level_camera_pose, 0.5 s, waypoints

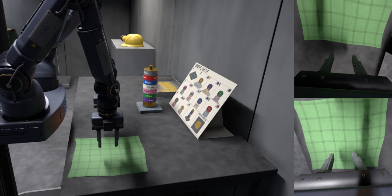R -123 480 728, 0 100 0, 98 0 19, 49. L -156 479 907, 0 100 0, -98 0 -19, 50. Base. Camera 552, 2 37 93, 100 -5 0
R469620432500600500598500519049 L461620477500600500402500481050 B500500500

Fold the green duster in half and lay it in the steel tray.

R473631417500600500598500517049 L465631462500600500402500482050
